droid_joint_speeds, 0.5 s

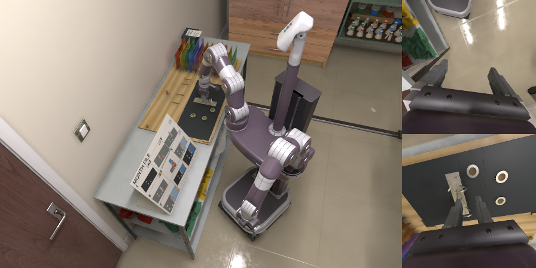R joints 100 16 29 109 2 24 -42, 2 -521 97, 1 -3 -100, 87 50 -1, 32. L joints 7 16 29 106 0 30 -7, 402 229 114, 0 0 -100, 0 100 0, 94. Torso joints 689. Base. Camera 791 480 1482, -34 -47 -81, -75 66 -6

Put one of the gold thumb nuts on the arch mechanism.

[-0.62, 0.18, -0.08, -0.24, -0.01, 0.08, 0.63, 0.66, 0.00, 0.00, 0.00, 0.00, 0.00, 0.00, 0.00, 0.00, 0.000, 0.000, 0.000, 0.000]
